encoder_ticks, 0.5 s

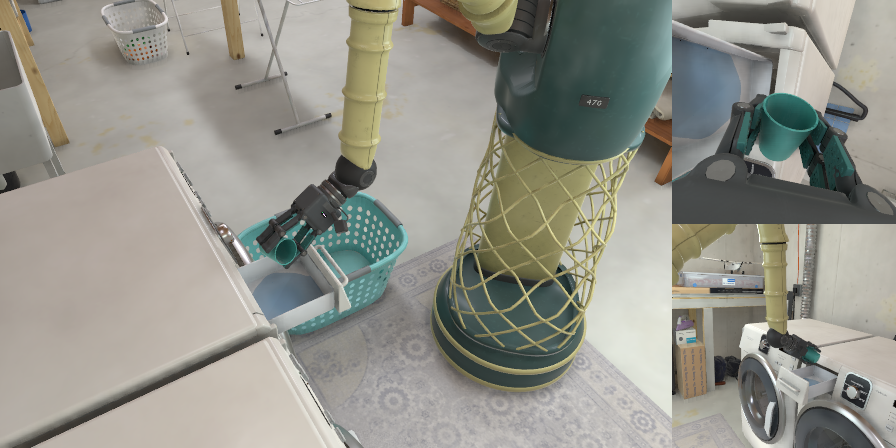R joints 136 23 -19 122 13 52 95, 691 -605 30, 68 -56 -48, 25 -44 86, 52. Torso joints 723. Camera 1396 -271 825, -70 -20 -69, -26 96 -2
3595,2308,1832,3435,2191,2641,3134,52,723

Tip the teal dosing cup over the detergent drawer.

3669,2493,1925,3447,2242,2706,3349,42,722
